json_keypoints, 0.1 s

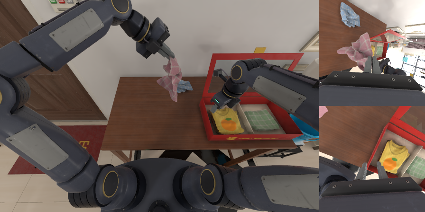R 353 -261 202, 9 0 -100, 50 -87 4, 30. L 463 -42 395, 18 -69 -70, 1 -71 70, 2. Base. Head 0 54. Camera 45 0 651, 58 0 -81, 0 -100 0
{"right": {"points": [342.6, -261.2, 321.7, 340.6, -239.1, 201.1, 365.5, -282.1, 203.1]}, "left": {"points": [441.8, 41.4, 478.8, 463.3, -49.5, 402.7, 463.0, -33.7, 387.0]}, "base": [0.0, 0.0, 0.000], "head": [0.001, 0.948]}

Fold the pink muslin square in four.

{"right": {"points": [342.6, -260.5, 322.0, 340.6, -238.4, 201.5, 365.5, -281.4, 203.4]}, "left": {"points": [441.9, 42.0, 478.1, 463.5, -48.1, 401.2, 463.2, -33.9, 387.1]}, "base": [0.1, 0.3, 0.000], "head": [0.003, 0.948]}
